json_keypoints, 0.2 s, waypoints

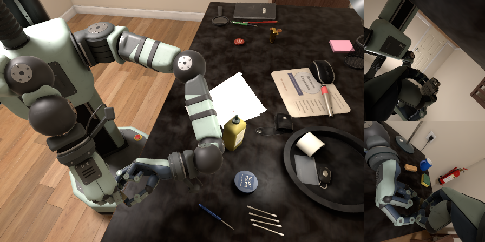R 519 91 161, 0 0 -100, 100 9 0, 0, tips 14 30 91, 16 44 92, 5 37 53, -9 35 48. L 524 102 141, 39 -92 1, 92 39 0, 31, tips 13 -18 104, 20 -61 105, 5 -61 105, -9 -36 47. Camera 739 178 603, -56 22 -80, 47 88 -9
{"right": {"points": [518.4, 90.9, 280.8, 508.9, 89.7, 160.8, 528.8, 91.4, 160.8], "thumb": [14.1, 30.2, 90.6], "index": [15.7, 44.0, 92.0], "middle": [5.0, 37.2, 53.4], "ring": [-8.5, 34.8, 48.3]}, "left": {"points": [477.1, 212.3, 139.0, 546.9, 111.5, 140.6, 500.3, 91.9, 140.6], "thumb": [12.9, -17.9, 104.4], "index": [20.1, -61.1, 105.4], "middle": [5.1, -60.9, 104.9], "ring": [-8.6, -36.2, 46.5]}}

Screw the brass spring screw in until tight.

{"right": {"points": [518.6, 89.8, 279.0, 508.4, 88.9, 159.0, 528.4, 90.2, 159.0], "thumb": [14.3, 29.2, 90.6], "index": [15.7, 45.0, 92.0], "middle": [5.0, 36.7, 54.9], "ring": [-8.5, 33.5, 49.0]}, "left": {"points": [478.0, 210.5, 139.2, 541.1, 106.9, 140.5, 508.0, 92.9, 140.6], "thumb": [14.9, -45.0, 95.4], "index": [18.6, -47.2, 102.2], "middle": [5.1, -45.9, 99.9], "ring": [-8.6, -35.8, 47.2]}}
